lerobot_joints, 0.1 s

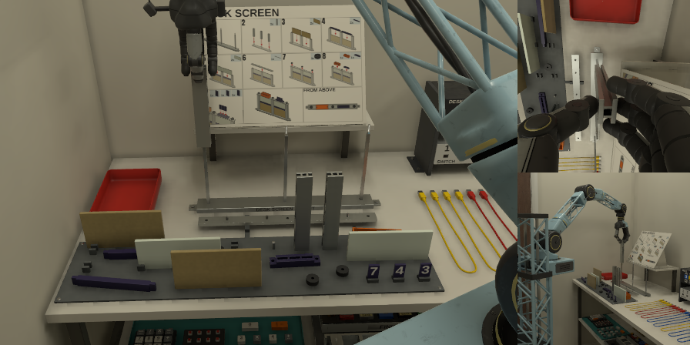R joints -9 45 -7 61 3 69 29, 917 72 375, 8 -3 -100, 90 -43 9, 17, tips 0 -18 176, 30 12 177, 0 22 179, -30 10 176. Torso joints 566. Base. Camera -116 449 761, 76 -39 -52, -46 -89 -1
{"j1.pos": -9.2, "j2.pos": 45.4, "j3.pos": -7.3, "j4.pos": 61.4, "j5.pos": 3.3, "j6.pos": 69.0, "j7.pos": 28.9, "grip.pos": 11, "thumb_x.pos": 0.0, "thumb_y.pos": -18.0, "thumb_z.pos": 176.3, "index_x.pos": 30.3, "index_y.pos": 12.0, "index_z.pos": 176.6, "middle_x.pos": 0.0, "middle_y.pos": 22.2, "middle_z.pos": 179.4, "ring_x.pos": -30.3, "ring_y.pos": 10.3, "ring_z.pos": 176.1, "t1.pos": 566.4, "forward.pos": 0.0, "left.pos": 0.0, "turn_left.pos": 0.0}

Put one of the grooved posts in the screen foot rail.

{"j1.pos": -9.3, "j2.pos": 46.6, "j3.pos": -7.2, "j4.pos": 64.3, "j5.pos": 3.4, "j6.pos": 64.9, "j7.pos": 28.9, "grip.pos": 1, "thumb_x.pos": 0.0, "thumb_y.pos": -9.8, "thumb_z.pos": 173.2, "index_x.pos": 30.3, "index_y.pos": 11.4, "index_z.pos": 177.1, "middle_x.pos": 0.0, "middle_y.pos": 7.4, "middle_z.pos": 174.5, "ring_x.pos": -30.3, "ring_y.pos": 10.4, "ring_z.pos": 176.0, "t1.pos": 566.4, "forward.pos": 0.1, "left.pos": 0.0, "turn_left.pos": 0.0}
